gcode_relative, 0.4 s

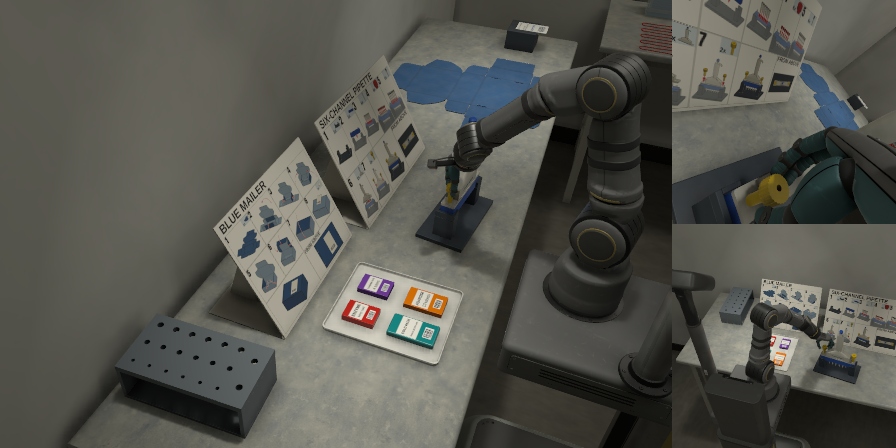R 378 -216 152, 0 -1 -100, 32 -95 1, 30, tips 13 18 104, 20 60 105, 5 60 105. Base. Camera 172 975 991, 30 -72 -63, -92 -39 2

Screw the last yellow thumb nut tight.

G91 G1 X-0.5 Y-0.5 Z-1.3 A0.0 B0.0 C0.0 S13.4
M100 (thumb) -0.3 8.4 0.0
M100 (index) -0.4 -5.8 0.1
M100 (middle) 0.1 -5.3 0.1
